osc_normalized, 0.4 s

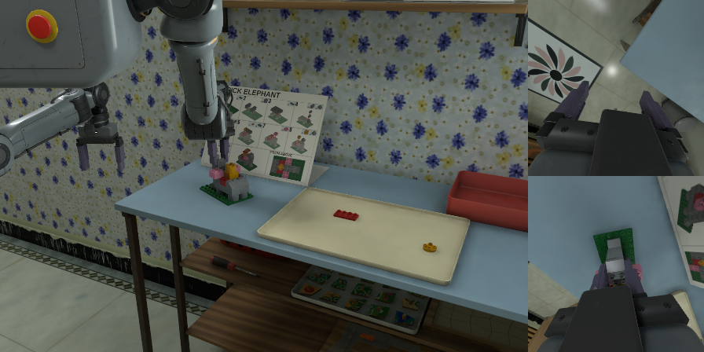R 584 -185 105, 0 0 -100, 68 -73 0, 30. L 447 125 131, 0 0 -100, 0 -100 0, 94. Base. Camera -807 -444 626, 92 8 -38, 8 -100 -1

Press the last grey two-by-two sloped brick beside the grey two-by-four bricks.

[-0.006, -0.001, -0.019, 0.000, 0.000, 0.000, 1.00, 0.000, 0.000, 0.000, 0.000, 0.000, 0.000, -1.00, 0.000, 0.000, 0.000]
